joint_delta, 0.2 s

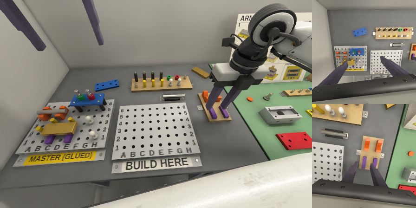R joints 74 68 -59 125 -86 107 -115, 356 -293 915, 0 0 -100, -14 -99 0, 48. L joints 136 20 -113 70 132 -100 46, 478 128 1131, -1 0 -100, 0 -100 0, 128. Torso joints 291. Base. Head -12 51. Camera 144 -16 1254, 61 -13 -78, -21 -98 0

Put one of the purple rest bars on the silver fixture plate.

R493502496502493493499479 L469519479450463498429500
